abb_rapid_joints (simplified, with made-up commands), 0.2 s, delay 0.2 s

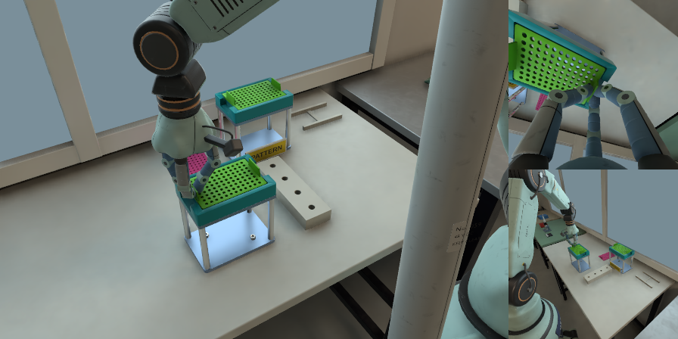R joints -58 21 102 -9 54 -40, 249 408 162, 0 0 -100, -22 98 0, 0, tips 0 -8 146, 5 4 146, -5 5 145. Torso joints 272. Base. Camera -291 432 634, 75 -18 -64, -25 -97 -2
MoveAbsJ [-58.3,20.6,101.8,-8.5,53.5,-39.5], v10, fine, tool0;
g_MoveTo 0.0;
Set_thumb [0.0,-8.0,145.9];
Set_index [5.3,4.3,145.6];
Set_middle [-5.3,5.1,145.3];
Set_torso [272.1];
Set_base [0.0,0.0,0.0];

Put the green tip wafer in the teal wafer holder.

MoveAbsJ [-58.3,20.4,101.8,-8.5,53.7,-39.6], v10, fine, tool0;
g_MoveTo 12.4;
Set_thumb [0.0,-18.9,146.4];
Set_index [14.5,9.5,146.1];
Set_middle [-14.4,9.9,145.8];
